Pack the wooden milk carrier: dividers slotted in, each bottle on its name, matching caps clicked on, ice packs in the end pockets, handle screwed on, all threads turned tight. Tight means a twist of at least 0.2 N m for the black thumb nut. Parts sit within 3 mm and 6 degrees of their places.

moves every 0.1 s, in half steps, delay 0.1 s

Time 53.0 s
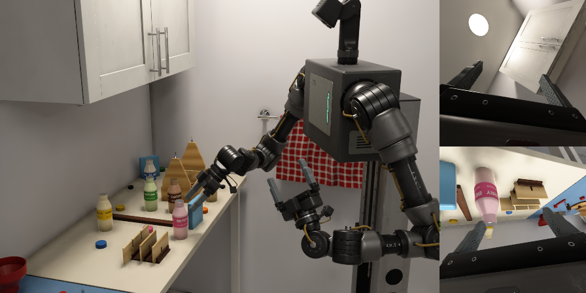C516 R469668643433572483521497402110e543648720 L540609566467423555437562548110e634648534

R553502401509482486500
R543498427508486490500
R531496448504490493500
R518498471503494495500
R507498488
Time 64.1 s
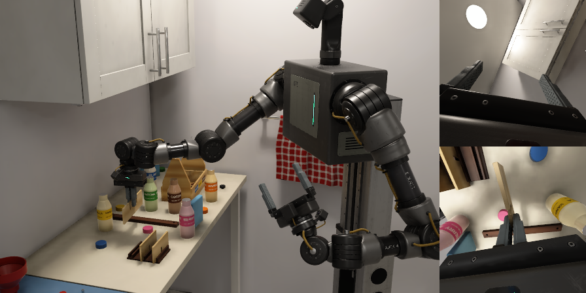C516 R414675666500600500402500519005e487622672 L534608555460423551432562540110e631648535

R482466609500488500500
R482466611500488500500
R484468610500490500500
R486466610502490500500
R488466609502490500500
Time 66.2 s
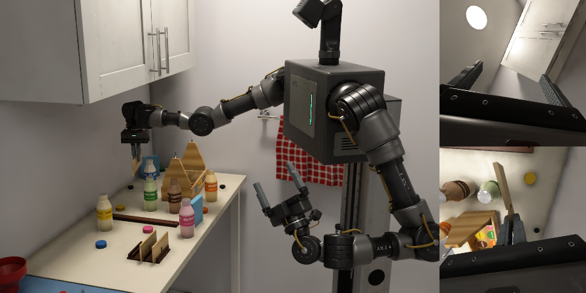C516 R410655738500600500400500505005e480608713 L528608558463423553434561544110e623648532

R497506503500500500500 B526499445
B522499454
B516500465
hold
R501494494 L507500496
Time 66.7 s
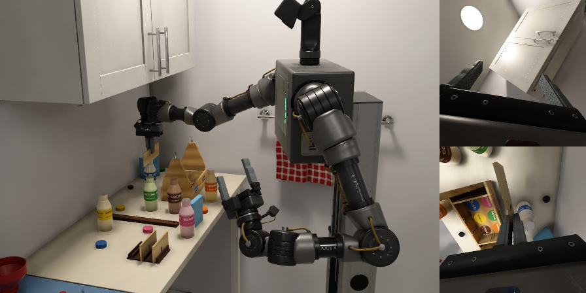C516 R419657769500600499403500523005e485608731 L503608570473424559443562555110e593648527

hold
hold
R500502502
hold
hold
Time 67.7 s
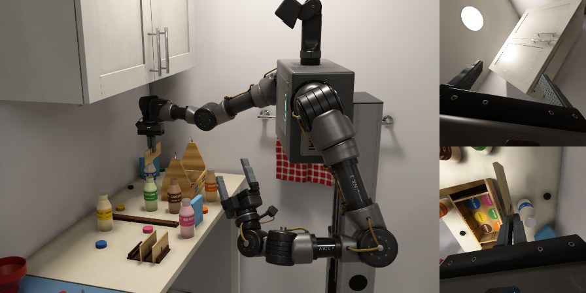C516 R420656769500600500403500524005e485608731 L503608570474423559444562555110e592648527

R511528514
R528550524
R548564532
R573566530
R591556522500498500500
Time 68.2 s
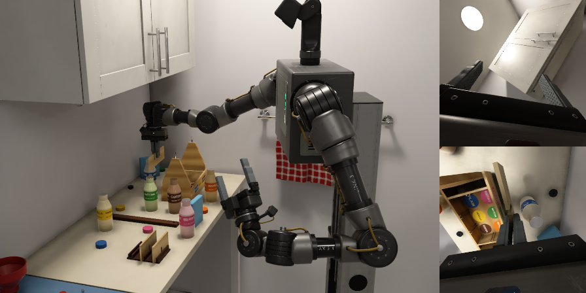C516 R425665773500600499403500524005e489612732 L503609570474423559444562555110e592648527

R603540511
R604524505500498500500
R592514497
R573510495
R549510497
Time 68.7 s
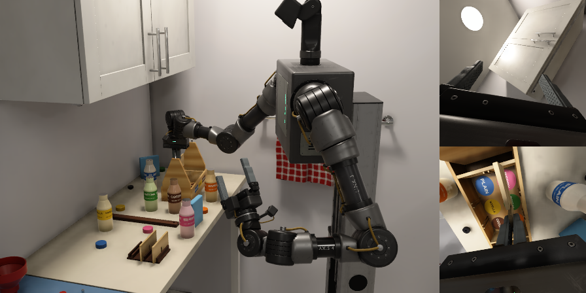C516 R449674776499600500403499522005e510634734 L503608570474423559444562555110e592648527

R529510500500500498500
R512506499
hold
hold
R501504498507500513500
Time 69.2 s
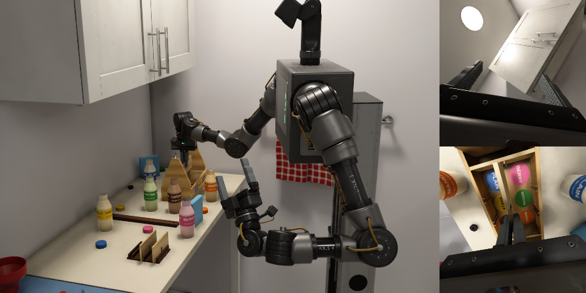C516 R456676776500600500403500522005e516638735 L503608570474423559444562555110e592648527

R503508497514500524500
R509512496515500527500
R510510498510500524500
R506512499506500515500
R502514500504500507500
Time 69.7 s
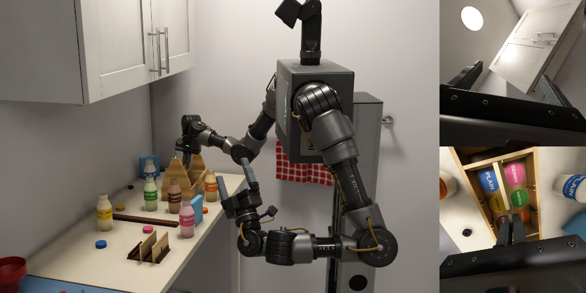C516 R457678775484598507404482522005e523645728 L503608570474423559444562555110e592648527

R498510499
R499506496498500500500
R499504496494500501500
R502506500492500502500
R504504499
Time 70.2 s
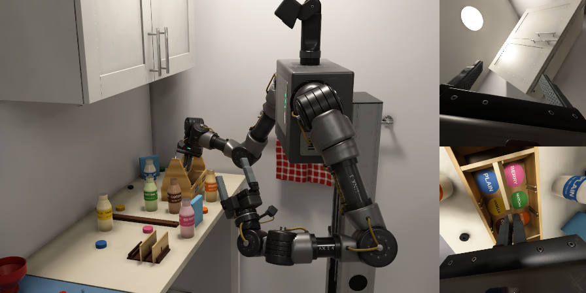C516 R457680775480598508405479521005e524647725 L503608570474423559444562555110e592648527

R506502501498500499500
R500506500495500489500
R495506503493500477500
R489510505491500469500
R489510505491500471500
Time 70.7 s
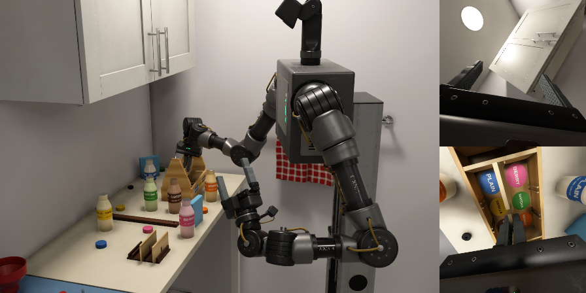C516 R457681775487599505403486522005e522644728 L503608570474423559444561555110e592648527

hold
R497506503495500495500
hold
hold
hold
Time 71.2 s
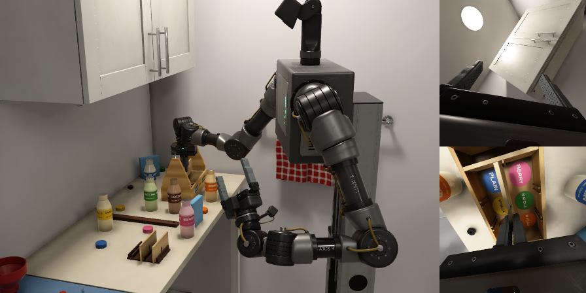C516 R456682775500600502403500523005e516639733 L503609570474423559444562555110e592648527

R498498500
R500490500
R500478500
R500472500
R500472500
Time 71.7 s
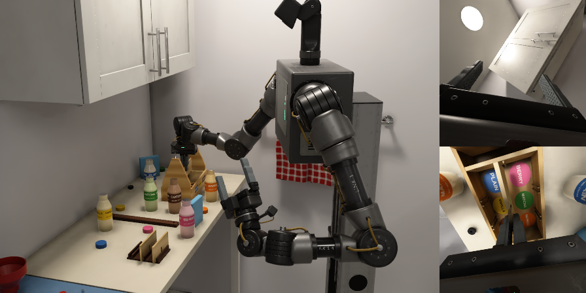C516 R456680775500600500403500523005e517639733 L503608570474423559444562555110e592648527

R500480500
R500490500
hold
hold
hold
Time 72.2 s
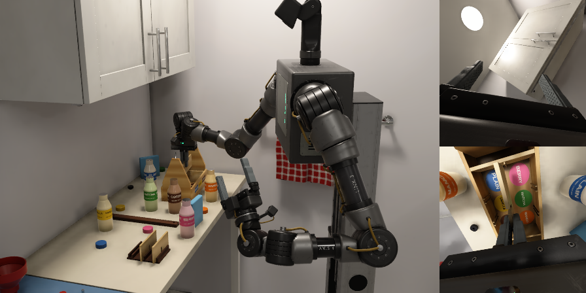C516 R456676775500600500403500522005e517638735 L503608570474423559444562555110e592648527

R497504503499500486500
R495508505500500473500
R491512506499500467500
R493514504498502474500
R494512499498502484500
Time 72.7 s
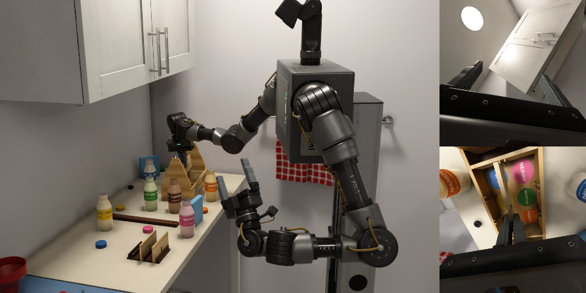C516 R455677776514599500404514522005e511633738 L503608570474423559444562555110e592648527

R500510498501500494500
R501508496
R501504496498500500500
R500504498494500501500
R498506500492500502500
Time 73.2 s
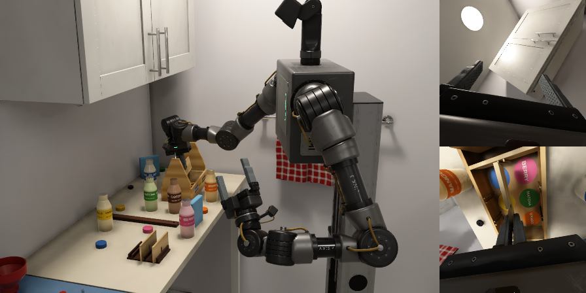C516 R454680776521598499405521523005e507629737 L503608570474423559444562555110e592648527

R495506503
R494504501499500502500
R500502500503500512500
R506504499505500523500
R514506499507500529500
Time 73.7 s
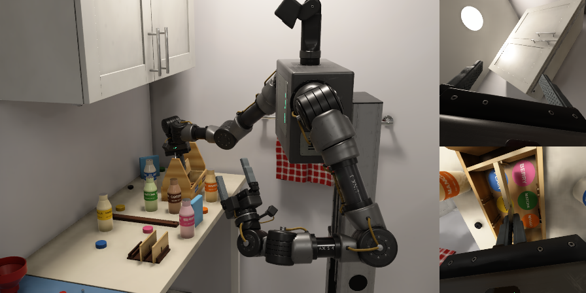C516 R453681776518598496404519522005e506630736 L503608570474423559444562555110e592648527

R516508498506500527500
R512508497502500518500
hold
hold
R500506500
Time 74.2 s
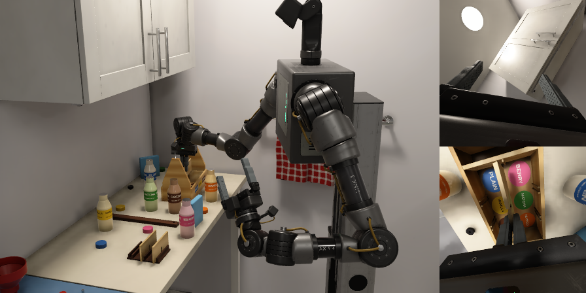C516 R456681776499600501402499522005e516639732 L503608570474423559444561555110e592648527

hold
R502510500
R502522500
R502540501
R502554501
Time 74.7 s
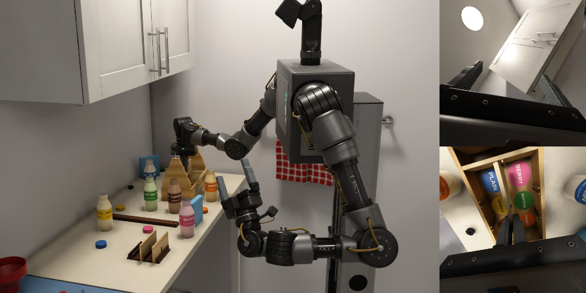C516 R456682776500600502402499522005e516639732 L503608570474423559444561555110e592648527

R500556502
R500550502
R500544502
R500544502
R500538502497500497518
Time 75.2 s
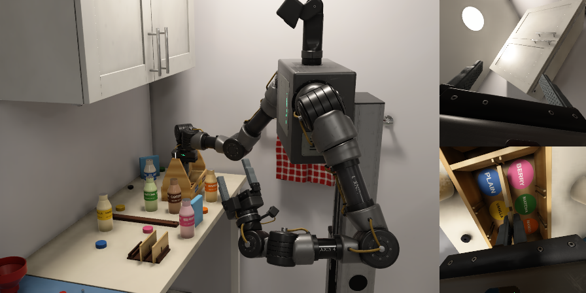C516 R456690776499600501403498522006e514639729 L504609569474423558443561555110e592648527

hold
hold
hold
hold
hold
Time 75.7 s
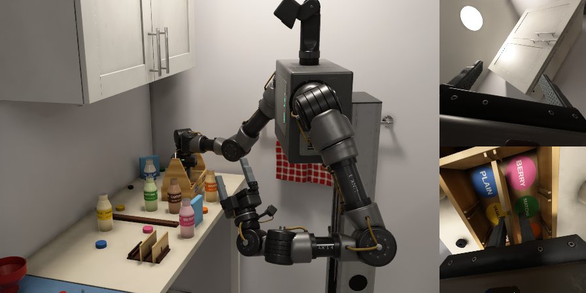C516 R456696776500600499403500522024e514640728 L502608571474424559444562555110e592648527

hold
hold
hold
hold
R501498498502500500476
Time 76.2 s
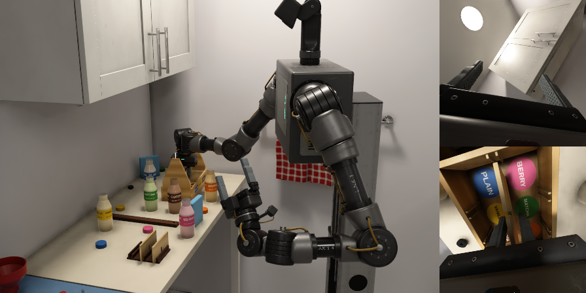C516 R456695776500600500403500522024e514640728 L503608570474424559444562555110e592648527

hold
R500500500500500500500
hold
hold
hold
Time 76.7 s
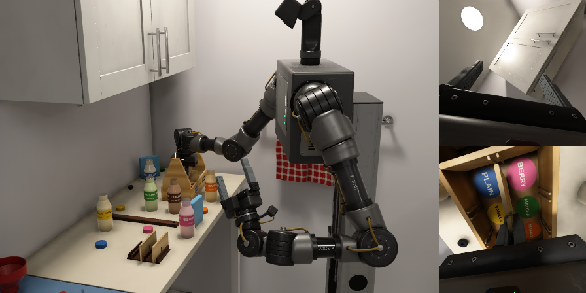C516 R456695776500600500403500523006e514640728 L503608570474423559444562555110e592648527

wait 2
R500494500
R500486500496500501500
R500478498492500502500
R499474494488500503500
R498470490482500504500
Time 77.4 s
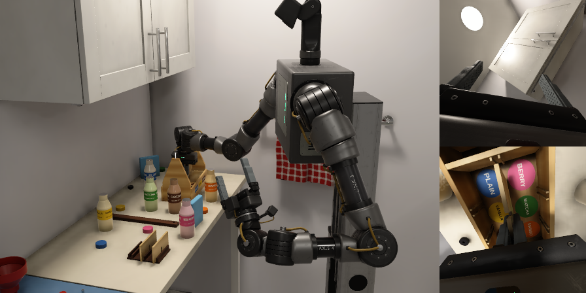C516 R456692776499600497403500522005e514640729 L503608570474423559444562555110e592648527

R497470488479500505500
R496470484473500506500
R496472482468500505500
R497478486470500505500
R498484490476500503500
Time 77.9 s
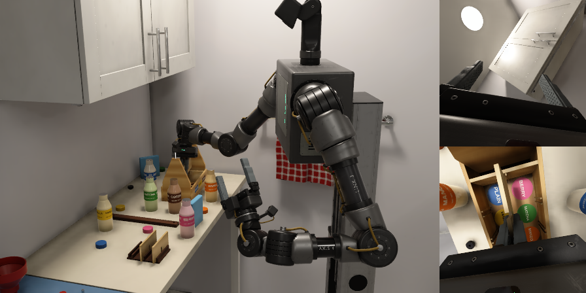C516 R455685772495597475403500522005e510636730 L503608570474423559444562555110e592648527

R499490494
R500494498496500501500
hold
hold
hold
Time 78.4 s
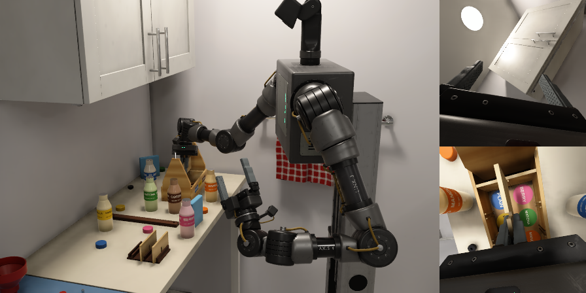C516 R455683771493595468403501522005e508634732 L503608570474423559444562555110e592648527

R500500500505498513500
R500500500512498524500
R501504498513498530500
R503508497512500526500
R504514499506500517500
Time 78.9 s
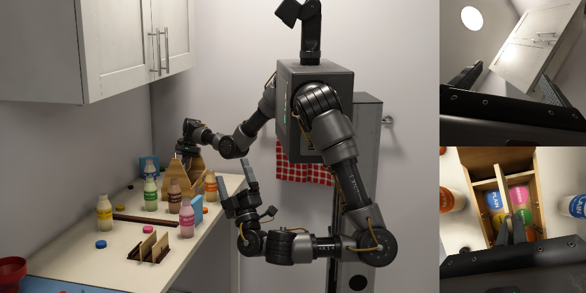C516 R455683771481595473403487521005e511639726 L503608570474423559444562555110e592648527

R502516500
R498510499
R497506495
R499504496496500501500
R501506498494500501500
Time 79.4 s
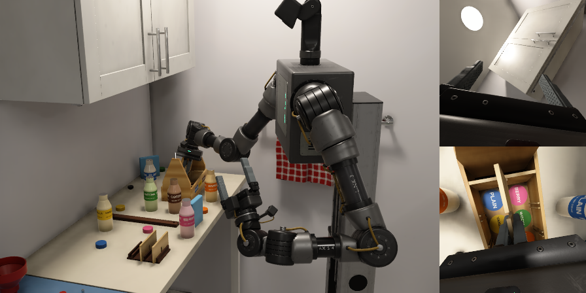C516 R455686771474593475404479521005e511641722 L503608570474423559444562555110e592648527

R504506499
R506504499497500497500
R504504499497500488500
R500504500495500479500
R496506501493500471500
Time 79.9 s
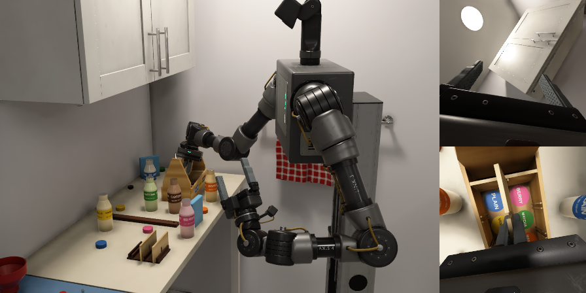C516 R456687770476593472404482522005e511640723 L503608570474423559444562555110e592648527

R495508503494500473500
R495508503494498483500
hold
hold
hold
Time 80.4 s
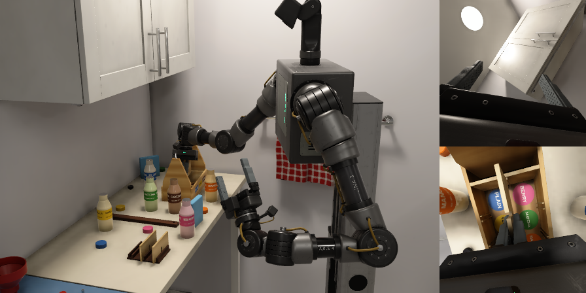C516 R455689771493595468402500521006e507634730 L503609570474423559444562555110e592648527

R500498500500500500500
hold
hold
R500510502
R500524502
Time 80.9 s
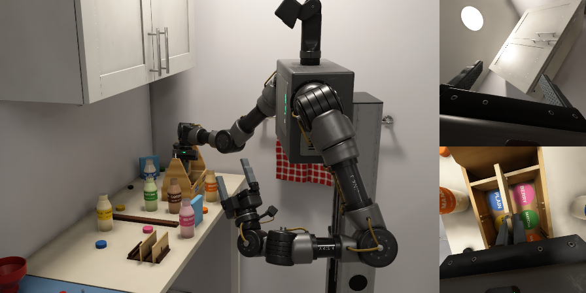C516 R455688771493594468402500521005e507634731 L503608570474423559444562555110e592648527

R500540500
R500546498
R500546498
R500538500
R500524500
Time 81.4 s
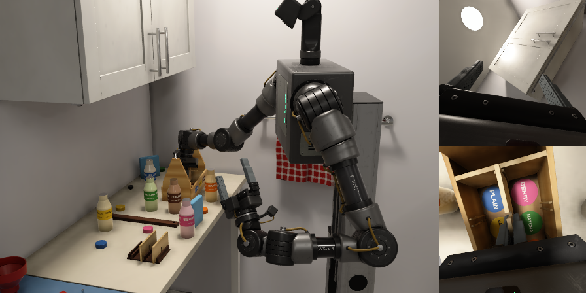C516 R455698771493594468402500521005e506632730 L503608570474423559444562555110e592648527

R500514500500500500519
hold
hold
hold
hold
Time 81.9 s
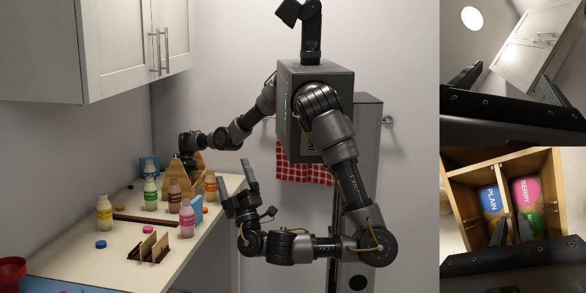C516 R455701771493594467402500521025e505632731 L503608570474423559444562555110e592648527

hold
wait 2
R500490500
R500478500
R500460500
R500444500
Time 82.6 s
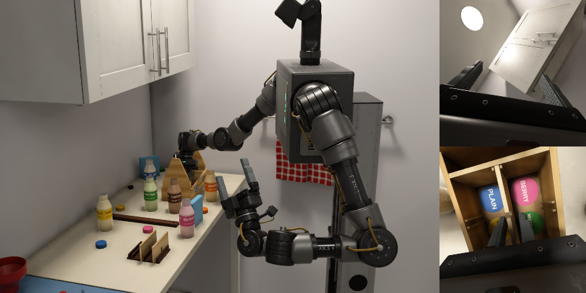C516 R455699771493594468402500521024e505632731 L503608570474423559444562555110e592648527

R495428503502500501500
R484422510503500503506
R460434530501500504500
R442450552501500504500
R451466565498500500500
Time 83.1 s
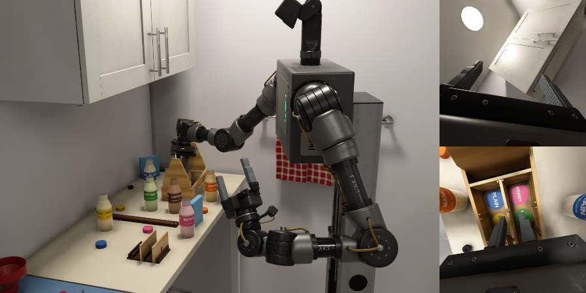C516 R453684772492595469402498521024e505630733 L503608570474423559444562555110e592648527

R474476564497500497500
R491484551
R501490531
R503494514500500500500
hold
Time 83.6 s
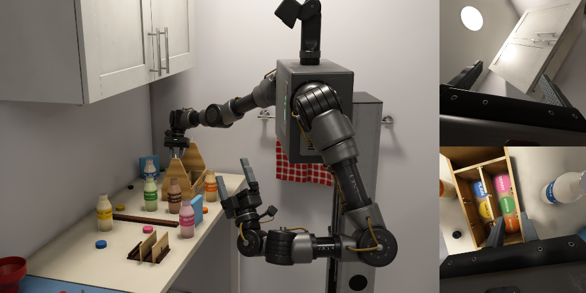C516 R445677786493594468402500521030e497610746 L503608570474423559444562555110e592648527

hold
hold
hold
B500500503
B500500514
